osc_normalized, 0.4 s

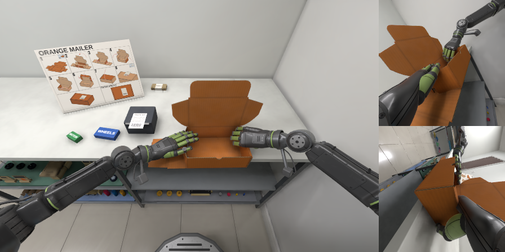R 491 -213 819, 61 9 -79, 1 99 12, 17, tips 15 34 123, 21 66 125, 4 67 125, -13 67 122, -28 68 110. L 427 34 803, 16 -52 -84, -50 69 -52, 27, tips 50 -106 74, 27 -143 97, 5 -153 102, -18 -145 97, -40 -124 84. Base. Head 0 47. Camera 96 4 1338, 68 0 -73, 0 -100 0

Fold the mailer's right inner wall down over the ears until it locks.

[-0.004, 0.000, 0.101, -0.007, 0.036, 0.005, 0.41, -0.003, -0.032, 0.004, 0.000, 0.000, 0.000, 0.000, 0.000, 0.000, 0.000, 0.000, 0.000, 0.008, -0.001, 0.000, 0.005, -0.003, -0.003, 0.000, 0.000, 0.000, 0.40, 0.008, 0.005, -0.002, 0.000, 0.000, 0.000, 0.000, 0.000, 0.000, 0.000, 0.000, 0.000, -0.006, 0.008, 0.006, 0.000, 0.000, 0.000, 0.000, 0.000]
